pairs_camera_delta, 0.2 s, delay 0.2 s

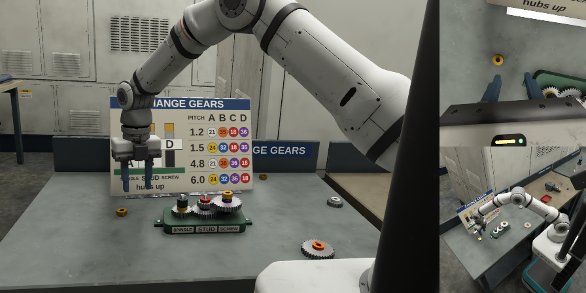R -205 96 916, -5 96 27, 89 -8 44, 44. Base. Camera 1306, 6 -96 -28

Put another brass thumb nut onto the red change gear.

position x=-43 y=+33 z=+12 rotation rx=+1.3 ry=-22.6 rz=-6.2 | base forward=+0 left=+0 turn_left=+0.0
